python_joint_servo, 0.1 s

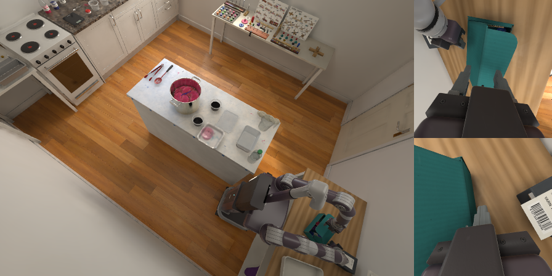R joints -9 82 0 51 -133 -38 89, 653 4 70, 24 49 -84, 90 -44 0, 0. L joints -15 41 -7 114 -1 12 -101, 519 69 211, 33 -9 -94, -84 43 -34, 54. Torso joints 778. Base. Camera -472 -309 1635, -11 39 -91, 89 44 8
right.servo_j([-0.153, 1.423, -0.006, 0.886, -2.316, -0.655, 1.550])
right.gripper.move(0.000)
left.servo_j([-0.258, 0.718, -0.126, 1.989, -0.012, 0.206, -1.758])
left.gripper.move(0.054)
torso.move(0.778)
base.move(0.000, 0.000, 0.000)

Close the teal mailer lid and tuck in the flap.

right.servo_j([-0.155, 1.414, -0.001, 0.897, -2.310, -0.650, 1.542])
left.servo_j([-0.260, 0.726, -0.122, 1.986, -0.021, 0.199, -1.744])
